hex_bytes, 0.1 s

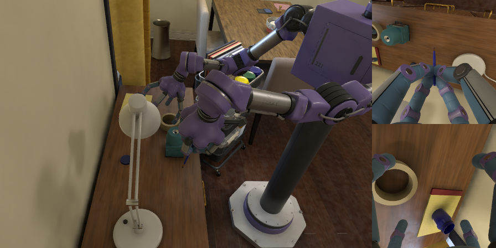R -65 815 983, -45 88 -12, -80 -34 49, 175, tips 0 -97 179, 97 0 179, 0 97 179, -97 0 179. L 67 608 558, -12 96 25, 79 25 -56, 1, tips 0 11 179, 10 0 179, 0 -10 178, -11 0 179. Camera 926, 5 68 73, 100 -8 0

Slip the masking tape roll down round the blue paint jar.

8017F67FF81B80C8101BA800800800800800800800800800800800800800800800800800800FFF800800800800800800800800800800800800
